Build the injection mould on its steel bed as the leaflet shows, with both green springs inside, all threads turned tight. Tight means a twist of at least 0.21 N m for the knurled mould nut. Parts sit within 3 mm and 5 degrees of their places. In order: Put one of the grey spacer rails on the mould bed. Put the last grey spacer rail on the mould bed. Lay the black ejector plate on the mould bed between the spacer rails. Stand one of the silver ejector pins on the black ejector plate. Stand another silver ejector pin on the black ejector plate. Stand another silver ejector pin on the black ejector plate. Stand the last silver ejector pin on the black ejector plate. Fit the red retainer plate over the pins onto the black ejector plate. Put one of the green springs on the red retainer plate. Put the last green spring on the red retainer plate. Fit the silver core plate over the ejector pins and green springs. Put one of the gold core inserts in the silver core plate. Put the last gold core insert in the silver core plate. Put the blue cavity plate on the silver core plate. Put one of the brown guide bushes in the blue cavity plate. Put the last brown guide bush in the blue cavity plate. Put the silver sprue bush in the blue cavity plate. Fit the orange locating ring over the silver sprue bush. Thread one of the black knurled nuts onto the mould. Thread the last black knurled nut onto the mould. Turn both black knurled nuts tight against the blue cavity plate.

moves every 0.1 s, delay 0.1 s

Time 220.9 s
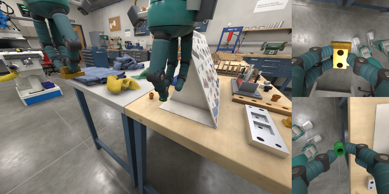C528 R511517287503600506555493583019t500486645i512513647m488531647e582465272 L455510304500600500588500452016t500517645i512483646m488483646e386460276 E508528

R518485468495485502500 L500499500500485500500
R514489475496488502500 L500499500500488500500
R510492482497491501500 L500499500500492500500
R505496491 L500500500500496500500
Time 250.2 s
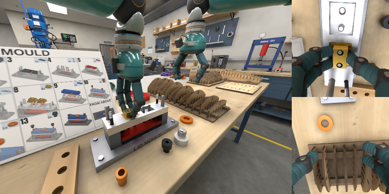C521 R539516345500600500442500582068t500457645i512542646m488542647e604460307 L488532308498600502558502418016t500516645i512483646m488483646e438473252 E465520

hold
Rt500504500i500496500m500496500 L500501500t500486494i500512496m500511496
Rt500512500i500488500m500488500 Lt500495498i500504499m500504499
Rt500512500i500488500 Lt500501500i500499500m500499500
Rt500512500i500488500m500488500 Lt500502500i500498500m500498500
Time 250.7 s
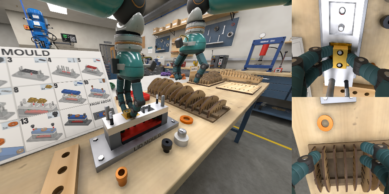C521 R539517345500600500442500582051t500465645i512533647m488534647e604460307 L488532308498600501558502418018t500517645i512482647m488482647e439473253 E465520

Rt500504500i500497500m500497500 Lt500503500i500497500m500497500
Rt500513497i500490498m500489498 Lt500504500i500496500m500496500
Rt500503499i500497499m500497499 Lt500508501i500494500m500494500
Rt500513497i500489498m500489498 Lt500509501
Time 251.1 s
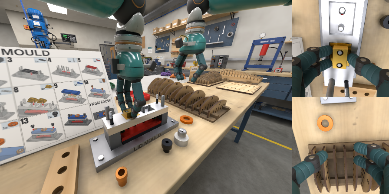C521 R539517345500600500442500582031t500476644i512525645m488524646e604460307 L488532308498600501558502418025t500520645i512478647m488478647e439473252 E465520

Rt500497502i500501501m500502501 Lt500509501m500497500
Rm500502501 Lt500508501
Lt500507501
Lt500500501
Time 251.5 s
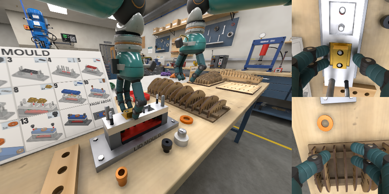C521 R539517345500600500442500582034t500474646i512525646m488525647e604460307 L488533308498600501558502418038t500530646i512475647m488475647e439473253 E465520

L500498500t500497500
L500487500
L499474500
L493464497
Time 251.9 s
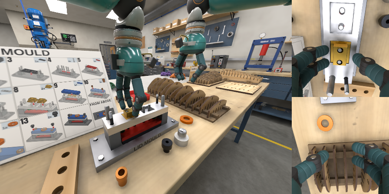C521 R539516345500600500442500582035t500473646i512525646m488525647e604459307 L488527308498600502557502418035t500527646i512475647m488475647e438470252 E465520

R498500498500501500500 L484462493t500499500
R490500490500505500500 L470475486
R480500481500509500500 L457492480
R470500471500514499500 L450500477
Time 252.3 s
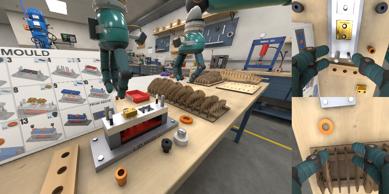C521 R535517341499600500448500586035t500473646i512525646m488526647e603460308 L476516303498600502557503418034t500526646i512475647m488475647e426465247 E465520

R464500463500517500500 L449500477
R461500459499519500500e477504514 L450500477499500499500
R461500459499520500500e472504515 L451500477
R460500460499519500500 L451500477e465505468
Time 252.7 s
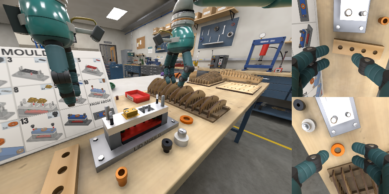C521 R519517324500600500473500596035t500473646i512525646m488526647e593463314 L454517293499600502557502418034t500526646i512475647m488475647e407466235 E465520

R460500460499519501500 L450500477499500500500
R461502460499520500500 L450502477
R461500459499520500500 L450499478499500500500
R460500459499520500500 L450500477
